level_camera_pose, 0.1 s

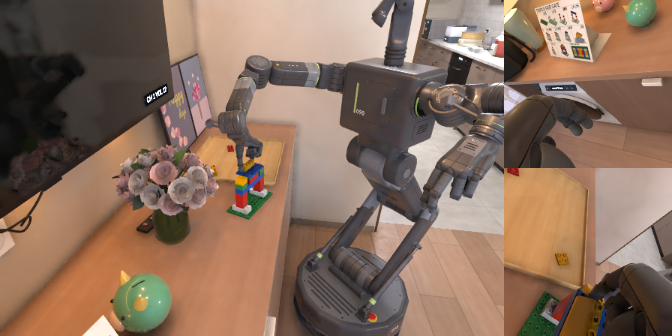R -21 526 1016, 1 100 -1, 49 0 87, 37, tips 17 12 124, 16 84 125, 7 45 63, -10 43 56, -22 41 51. L 392 365 546, 0 100 0, 84 0 54, 77, tips 15 0 124, 24 -93 126, 6 -93 125, -10 -40 66, -21 -39 60. Base. Camera 692, 0 47 88, 100 0 0
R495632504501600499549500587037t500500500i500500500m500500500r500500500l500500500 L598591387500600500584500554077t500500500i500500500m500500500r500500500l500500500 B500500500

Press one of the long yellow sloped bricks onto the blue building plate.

R495632504501600499549500587023t502531493i502469494m500500501l501500500 L598591386500600500584500554077i500499500r500500499
